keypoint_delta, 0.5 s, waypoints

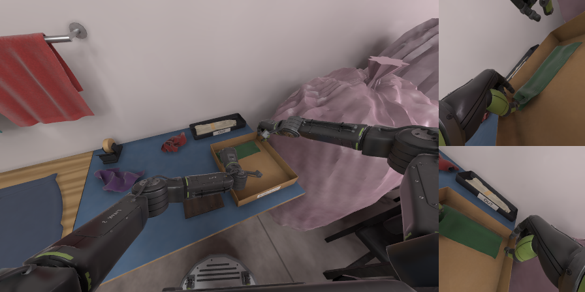R 213 510 553, -5 98 20, -35 -21 91, 11, tips 15 29 124, 15 65 125, 7 44 74, -10 40 66, -21 39 59. L 39 588 479, -22 82 52, 0 54 -84, 11, tips 15 -29 124, 15 -65 125, 7 -44 74, -10 -40 66, -21 -39 60. Base. Head -3 46. Camera 1424, 0 72 69, 100 0 0

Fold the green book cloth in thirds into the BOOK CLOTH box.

R500500500498499504501501496t500500500i500500500m500500500r500500500l500500500 L499527504500498504500503496t500501500i500500500m500501499r500500500l501500499 B500500500 E500500
